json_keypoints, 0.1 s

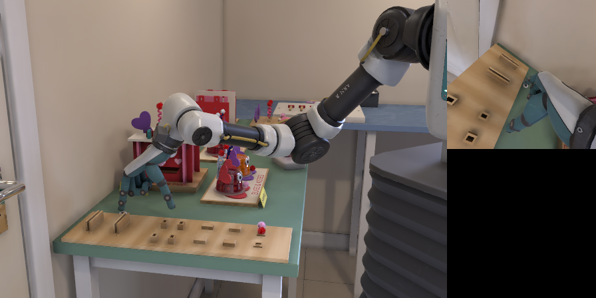R 461 -469 31, -5 13 -99, 77 -63 -12, 72, tips 15 -12 123, 15 105 124, 7 44 74, -10 40 66, -22 39 59. Base. Camera 784 486 434, -46 -85 -27, -88 48 0
{"arm": {"points": [467.4, -484.1, 149.8, 426.2, -440.3, 36.3, 496.8, -497.9, 25.5], "thumb": [15.3, -12.2, 122.7], "index": [14.9, 105.4, 123.8], "middle": [6.7, 43.8, 73.9], "ring": [-9.9, 40.4, 66.4], "little": [-21.7, 38.8, 59.3]}, "base": [0.0, 0.0, 0.000]}

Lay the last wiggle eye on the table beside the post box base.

{"arm": {"points": [469.7, -486.1, 161.1, 434.8, -447.6, 46.6, 492.6, -494.7, 37.7], "thumb": [15.3, 3.8, 123.7], "index": [14.9, 94.4, 125.8], "middle": [6.6, 43.7, 73.5], "ring": [-9.9, 40.4, 66.6], "little": [-21.5, 38.8, 59.3]}, "base": [0.0, -0.2, 0.000]}
